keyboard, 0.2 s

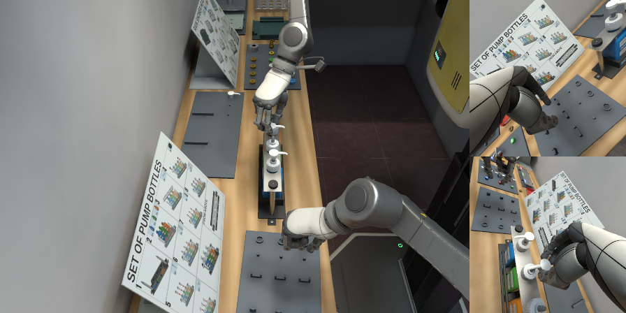R 76 692 824, 1 100 0, -68 0 -73, 19, tips 16 34 134, 26 69 135, 7 69 135, -12 47 60. L 119 747 472, 0 100 0, 95 0 -30, 12, tips 15 -31 134, 16 -71 136, 7 -47 80, -11 -44 71. Base. Camera 1760, -3 70 71, 100 4 0

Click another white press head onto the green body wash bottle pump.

R> d4 f6 s7 x15 thumb 0 -1 0 L> x1
